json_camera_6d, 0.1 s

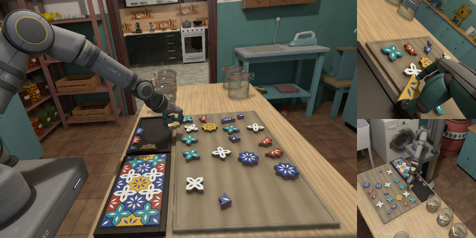R -18 22 827, 2 79 62, 95 -21 24, 27, tips 13 12 104, 13 66 105, 6 37 53. Base. Camera 1223, -8 -89 -44
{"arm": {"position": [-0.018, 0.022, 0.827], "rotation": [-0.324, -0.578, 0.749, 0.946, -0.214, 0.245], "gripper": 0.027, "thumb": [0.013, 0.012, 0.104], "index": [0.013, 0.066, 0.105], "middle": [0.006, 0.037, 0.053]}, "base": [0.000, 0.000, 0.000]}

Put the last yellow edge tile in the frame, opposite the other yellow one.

{"arm": {"position": [-0.050, 0.002, 0.876], "rotation": [-0.219, -0.595, 0.773, 0.974, -0.175, 0.142], "gripper": 0.011, "thumb": [0.014, 0.025, 0.103], "index": [0.014, 0.054, 0.104], "middle": [0.006, 0.037, 0.053]}, "base": [0.000, 0.000, 0.000]}
